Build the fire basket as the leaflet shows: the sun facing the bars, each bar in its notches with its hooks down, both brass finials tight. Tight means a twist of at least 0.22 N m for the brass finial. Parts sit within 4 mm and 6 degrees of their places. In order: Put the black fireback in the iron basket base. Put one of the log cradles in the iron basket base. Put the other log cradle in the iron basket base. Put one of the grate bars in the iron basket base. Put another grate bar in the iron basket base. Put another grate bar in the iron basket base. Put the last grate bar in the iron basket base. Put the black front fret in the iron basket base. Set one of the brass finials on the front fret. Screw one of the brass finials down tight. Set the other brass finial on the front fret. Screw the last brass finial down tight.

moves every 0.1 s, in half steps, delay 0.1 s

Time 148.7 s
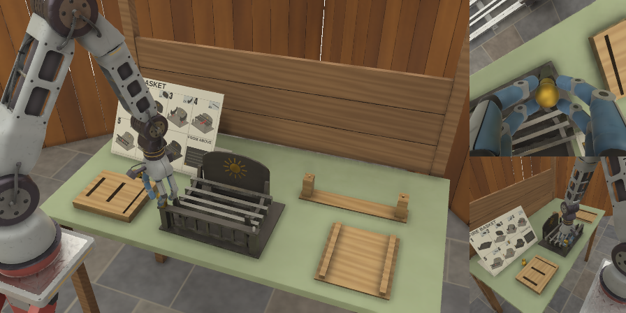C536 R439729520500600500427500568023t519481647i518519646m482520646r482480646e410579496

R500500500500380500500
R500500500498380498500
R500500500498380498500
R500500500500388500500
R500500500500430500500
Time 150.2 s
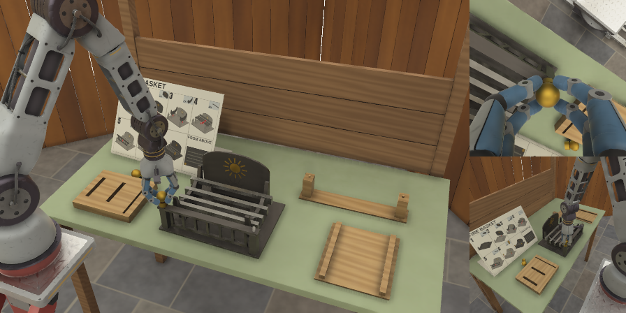C536 R439729519500600500400500493013t519486647i518515646m482515646r482485646e410579496

R500500500500620500500t500513494i500483492m500483492r500517492
R500500500502620500500t499513494i500482492m500483492r500517492
R500498500502620500500t499512495i500482492m500483492r500518492
R500496500500620500500i500484493m500484493r500516493
R500496500500622500500t499511495m500485493
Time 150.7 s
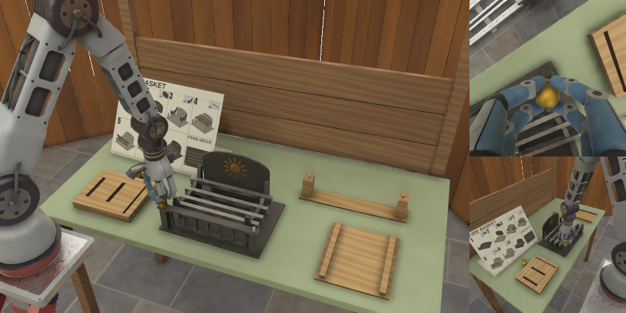C536 R439729519500600500448500585004t519490645i518510645m482510645r482489645e411579496

R500496500500622500500t499510496i500485494m500486494r500515494
R500496500502620500500t499509496i500487495m500488495r500513495
R498498500502620500500t499507497i500488496m500489496r500512496
R498498500500620500500t499506497i500490496m500491496r500510496
R498498502500620500500t499505498i500492497m500492497r500508497
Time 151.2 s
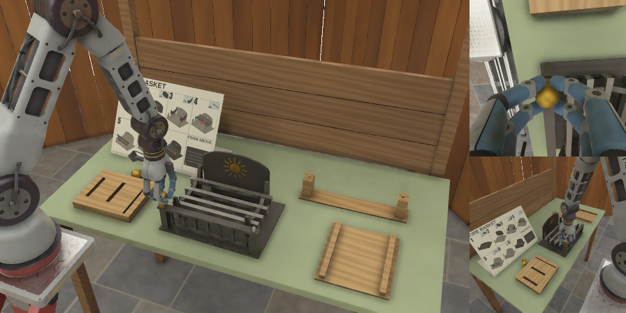C536 R439729519500600500553500585005t519490646i518511646m482511645r482489646e411579496

R498498502502620500500t499504499i500493498m500494498r500506498
R500498500502622500500t499503499i500495498m500495498r500505498
R500498500500622500500t499502499i500495498m500496498r500504498
R498498502500620500500t499501499i500496499m500497499r500503499
R498498502502620500500i500497499m500498499r500502499
